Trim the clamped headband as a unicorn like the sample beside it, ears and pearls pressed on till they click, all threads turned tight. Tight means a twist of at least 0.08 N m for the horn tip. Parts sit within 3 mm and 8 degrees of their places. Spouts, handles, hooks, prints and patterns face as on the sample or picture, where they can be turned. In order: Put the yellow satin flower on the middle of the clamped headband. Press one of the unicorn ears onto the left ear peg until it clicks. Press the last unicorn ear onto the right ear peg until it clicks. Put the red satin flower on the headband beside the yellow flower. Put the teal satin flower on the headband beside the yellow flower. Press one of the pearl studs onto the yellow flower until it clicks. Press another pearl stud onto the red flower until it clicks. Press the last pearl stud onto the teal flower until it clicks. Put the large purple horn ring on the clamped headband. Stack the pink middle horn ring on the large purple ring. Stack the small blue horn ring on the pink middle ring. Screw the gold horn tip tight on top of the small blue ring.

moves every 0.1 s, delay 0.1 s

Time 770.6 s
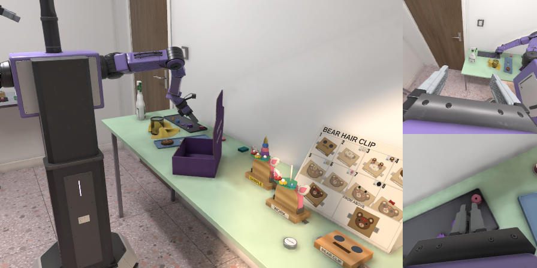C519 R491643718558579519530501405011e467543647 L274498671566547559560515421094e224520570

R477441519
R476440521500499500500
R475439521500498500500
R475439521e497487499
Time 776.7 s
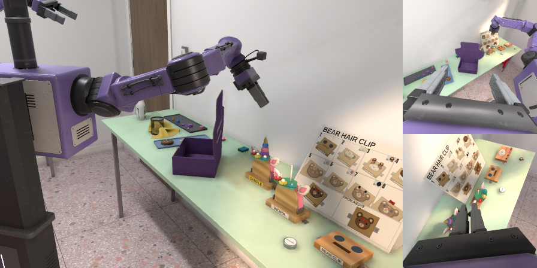C519 R555567517557579478462501407011e493529451 L369498593588547497489515402094e263520556

R517558479e498509491
R517558479
R516558480
R516559480500500499500
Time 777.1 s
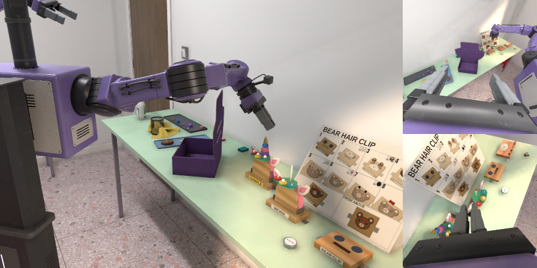C519 R561586510556579477462501408011e493532448 L369498593588547497489515402094e263519556

R517559480
R517557480e504510503
R514551482e504508504
R511544486e505508506
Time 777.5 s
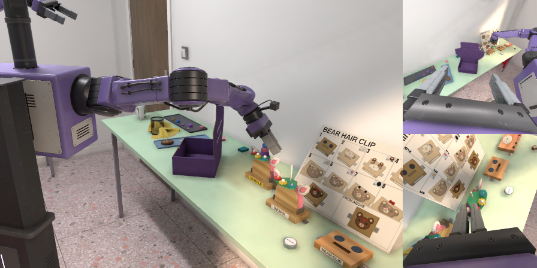C519 R566605504557579477462501408011e494537448 L369498593588547497489515402094e263520556

R506534491e505508506
R503525495e504506505
R501515498
hold
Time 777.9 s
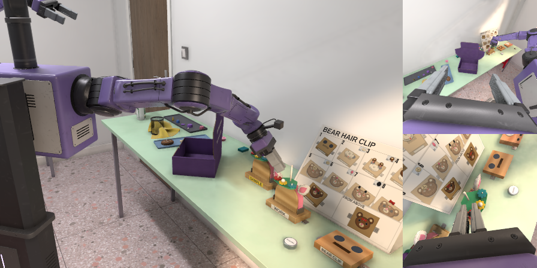C519 R569617500557579477462501408011e495539450 L369498593588547497489515402094e263519556

hold
hold
R499501500
R499502500
hold
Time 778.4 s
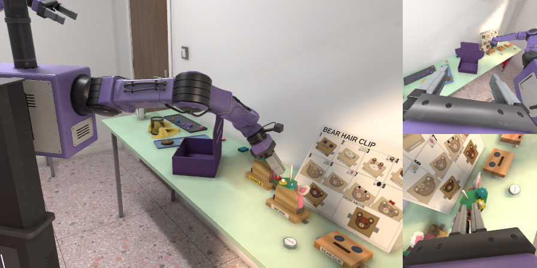C519 R569620500557579477462501408011e495539450 L369498593588547497489515402094e263519556

R500501500
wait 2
R500502500
R500504500
R500506500
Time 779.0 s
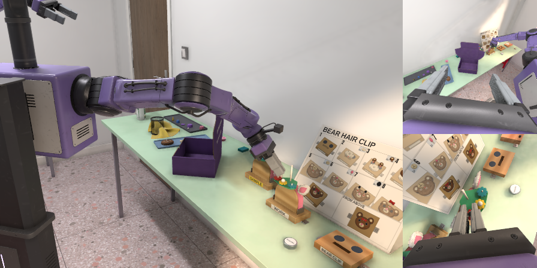C519 R569620500557579477462501408011e496540450 L369498593588547497489515402094e263519556

R500507500
R500508500
R500508500
R500509500
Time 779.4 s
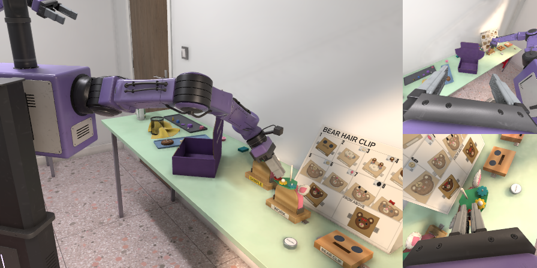C519 R569622500557579477462501408011e496540451 L369498593588547497489515402094e263519556

R500508500
R500504499
R500501499
hold
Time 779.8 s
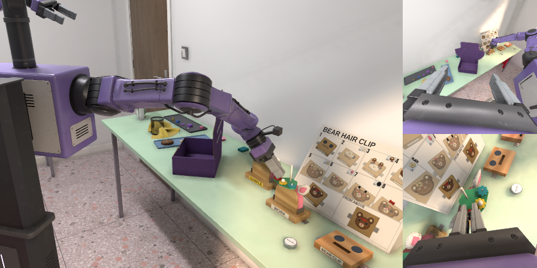C519 R569622500558578477462502407011e496540451 L368498593588547497489515402094e263519556

hold
hold
R500500499500501501510
R500500500500501501506
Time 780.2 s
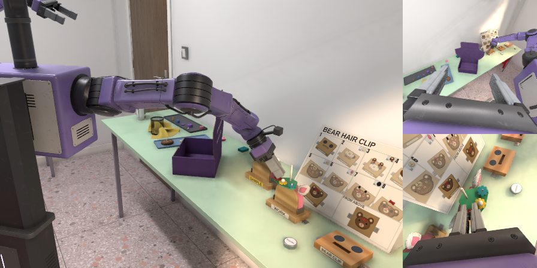C519 R569622500557579477462501407011e496540451 L369498593588547497489515402094e263519556

R500500500
hold
hold
hold
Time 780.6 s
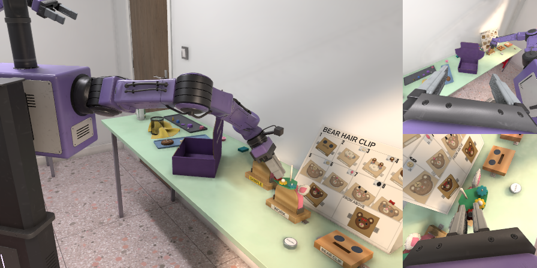C519 R569623500556579477461501408017e496540451 L369498593588547497489515402094e263519556

hold
R496494502
R491486504
R485475506
R481465507500501500500
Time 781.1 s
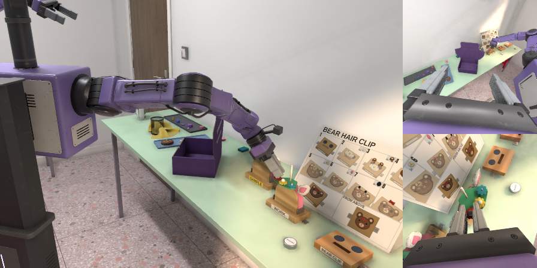C519 R568621500556579477461501408017e496540450 L369498593588547497489515402094e263519556

R481454507500503500500e492485492
R483446507499505500500
R485440507499507500500
R486438506500507500500
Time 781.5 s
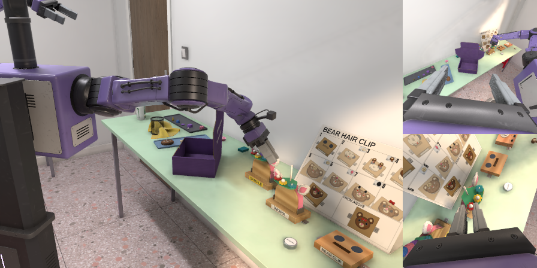C519 R562608503556579476459501409017e493536447 L369498593588547497489515402094e263520556

R486437506500507500500e495485499
R486436505500508500500e495482501
R485436506500508500500
R485437507500508500500
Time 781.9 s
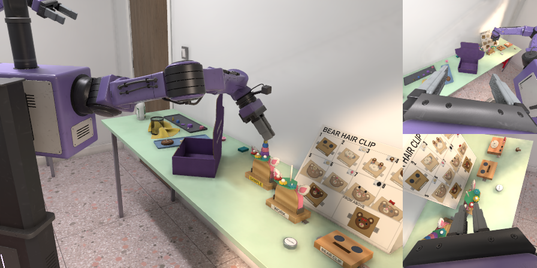C519 R558587505554579471452501412017e491531446 L369498593588547497489515402094e263519556

R486440506500507500500
R488446505500506500500
R491458504500505500500
R493470503
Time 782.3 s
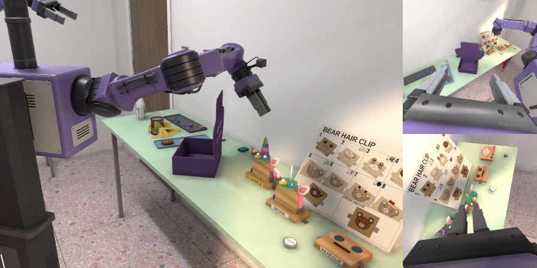C519 R553567507552579467445501416017e490526448 L369498593588547497489515402094e263520556

R496483502499502501500
Re498492503
hold
hold
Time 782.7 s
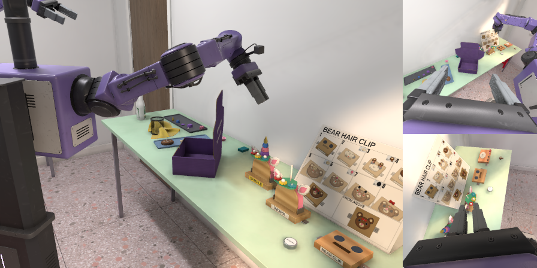C519 R551560507550579465443500418017e490522450 L369498593588547497489515402094e263520556

hold
hold
B502500502
B508500507
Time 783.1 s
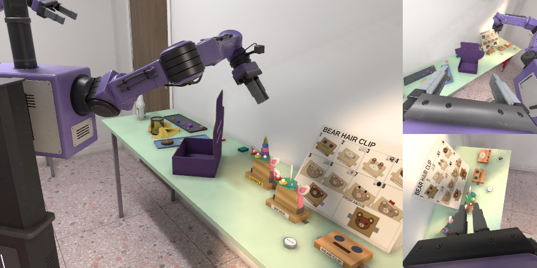C519 R551559507550579465443500418017e490521450 L369498593588547497489515402094e263520556

B518500515
B528500521
B537500524
R500501505 B545500530
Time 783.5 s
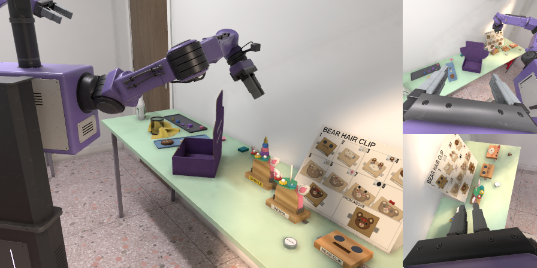C519 R550559527552579469449501414017e492522464 L362498600588547503496515401094e260520555

L500501502 B553501538
R500500502 B559501546
B565501553
R498499503 B569502558
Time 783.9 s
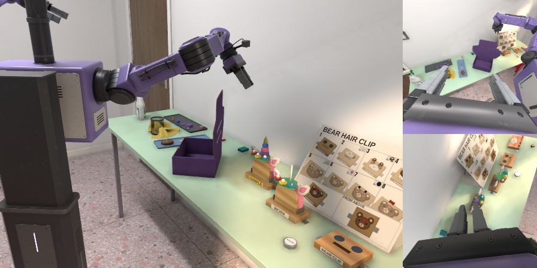C519 R546560573556579476460500408017e497522499 L351498620587547514508515401094e255520562

B572502564
L498500501 B573503567
R499499500 B574503568
B574503569
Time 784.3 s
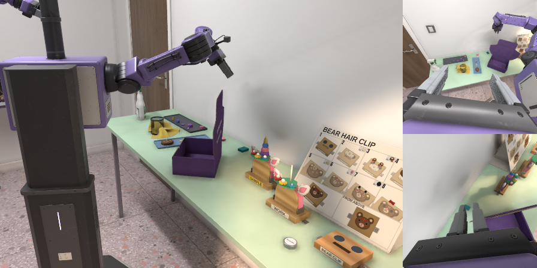C519 R531560633559579486477500403017e495521550 L330498645583547530526515405094e246520570

B572503567
B568503565
L499500499 B564503562
B558502555
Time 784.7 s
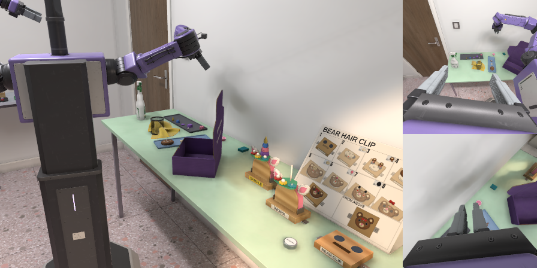C519 R504560690561579497495500400017e484522602 L304498664576547544543515411094e236520575

R500499497501500500500 B552502549
B544502541
B535501534
B526501524
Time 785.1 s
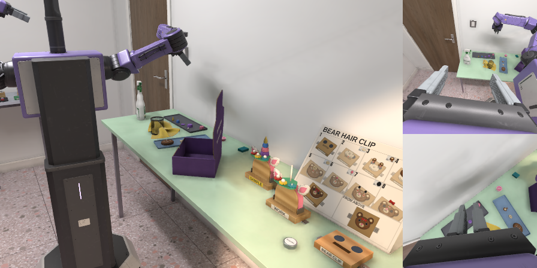C519 R481560723561579505507500400017e470522639 L286498673571547553553515417094e228520577

R502499497 B516500515
R504499496 L504498497 B507500508
L503499498
hold
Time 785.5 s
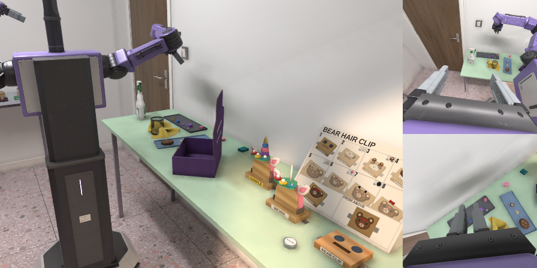C519 R471560735561579508512500401017e464522651 L278498677568547556557514419094e225520577

hold
hold
hold
hold
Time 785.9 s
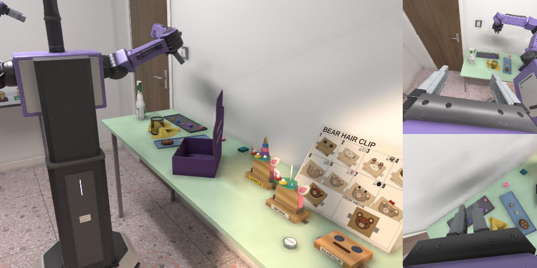C519 R471560734560579508512501401017e464522650 L278498676568547557557515419094e225520577

hold
hold
R500509497
R500520495
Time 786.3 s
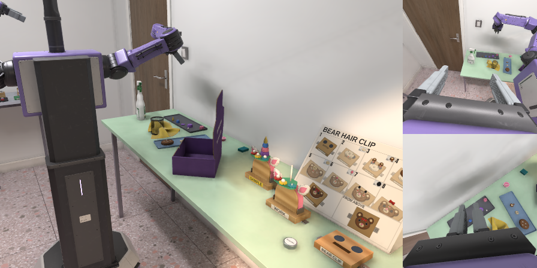C519 R471560734560579508512501401017e464522650 L279498676568547557557515419094e225520577

R500537490
R501550486500499500500
R500561483e508516487
R500566481e507515488
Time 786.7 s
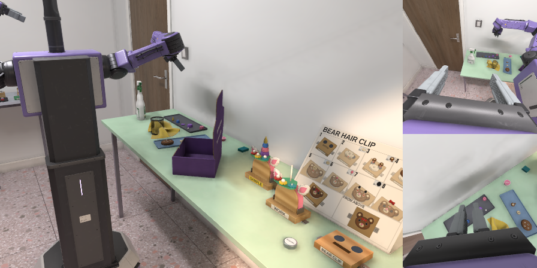C519 R472571731561579508513501401017e466525648 L278498676568547557557515419094e225520577

R500569481e506513490
R499569481500499500500e505513493
R499570481e504513497
R499569481e503512501
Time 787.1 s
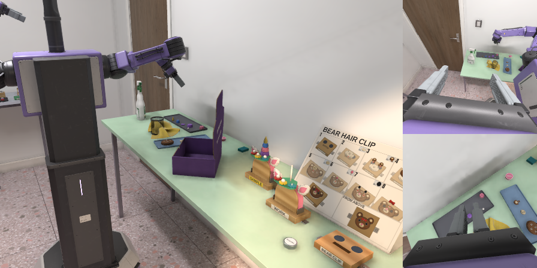C519 R472591726561579509513501401017e468530645 L278498676568547557557515419094e225520577

R500569480
R500569480
R500569480500499501500
R500568481
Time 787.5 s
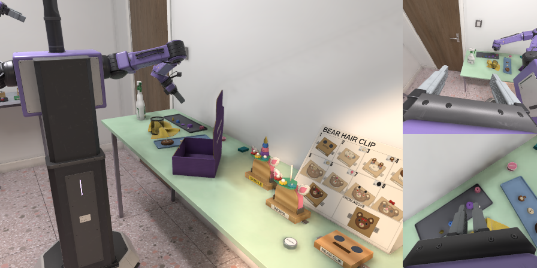C519 R472617719561579509514501401017e469534646 L278498676568547557557515419094e225520577

R502564483e500514516
R505558486500499500500e498513521
R508545491
R510531496
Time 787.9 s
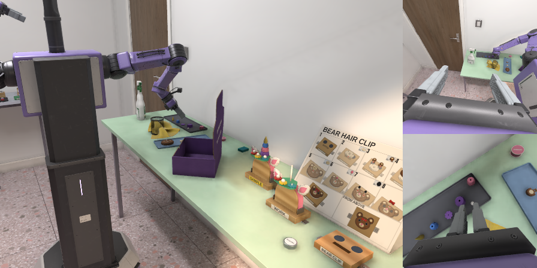C519 R473638714561579510515501401017e469539651 L278498676568547557557515419094e225520577

R508517499
hold
hold
hold
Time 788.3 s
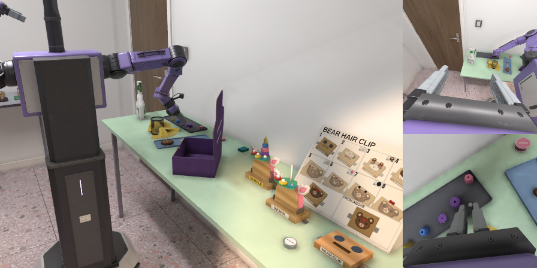C519 R475644713561579510515501401017e469542654 L278498676568547557557515419094e225520577

hold
R505506501
R510513502
R515520503
R516522504
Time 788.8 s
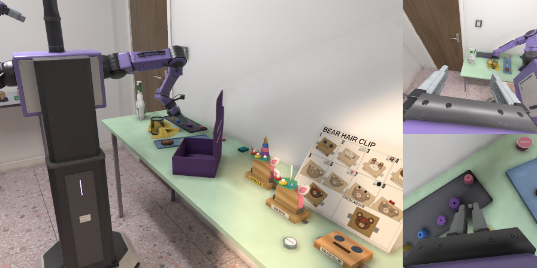C519 R476645713561579510515501401017e469542655 L278498676568547557557515419094e225520577

R515519503
R511515502
R507508501
R503504500
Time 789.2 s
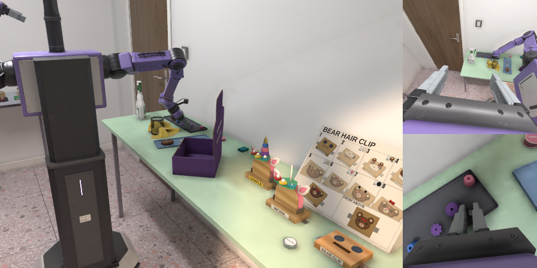C519 R481652714561579510515501401017e468545658 L278498676568547557557515419094e225520577

hold
hold
hold
R500500500500500500483
hold
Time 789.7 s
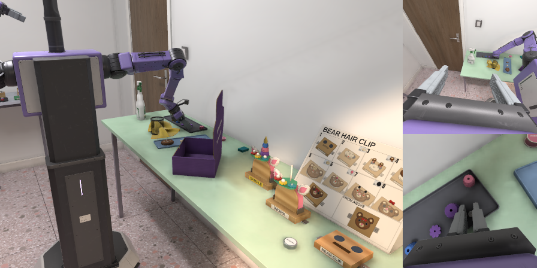C519 R482653714561579510515501401017e468545658 L278498676568547557557515419094e225520577

hold
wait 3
R500491500
R500481500
R498467501
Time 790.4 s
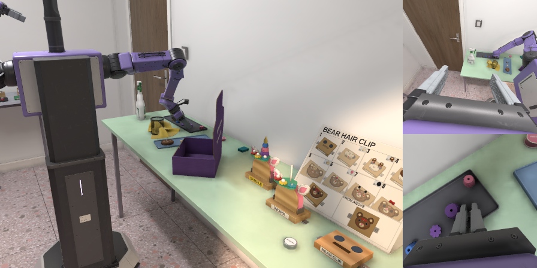C519 R482652715561579510515501401011e468545658 L278498676568547557557515419094e225520577

R496456502500499500500e503481478
R493446504
R490439506500498500500
R488434508
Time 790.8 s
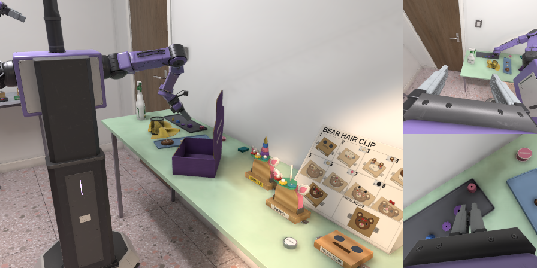C519 R481637715560579511516501401011e469540651 L278498676568547557557515419094e225520577

R487433508500498500500
R487432508e497480481
R487432508
R487432508500498499500
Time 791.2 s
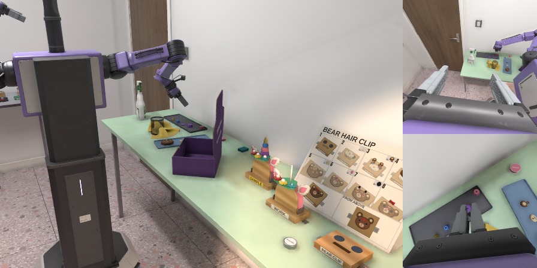C519 R476616718560579512518501402011e469534642 L278498676568547557557515419094e225520577

R487432509
R487432508499498500500e495484491
R487432508499498500500e494483495
R487432508e494482497
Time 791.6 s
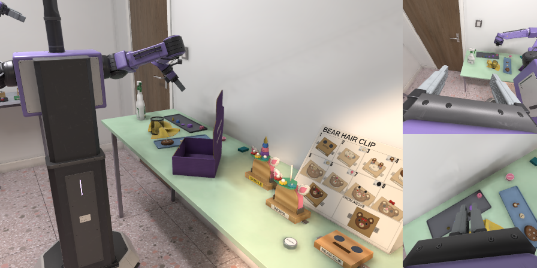C519 R472593720560579513520501402011e468528638 L278498676568547557557515419094e225520577

R487432509500498500500e493482500
R487433509e493482502
R487433509500498500500e491480504
R488436508e490479505
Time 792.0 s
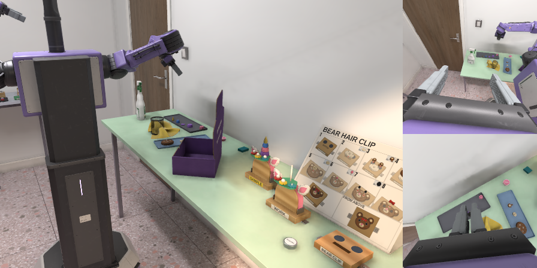C519 R468571723559579514522501402011e466522637 L278498676568547557557515419094e225520577

R488441507500498500500
R490453505
R493466504
R497481503
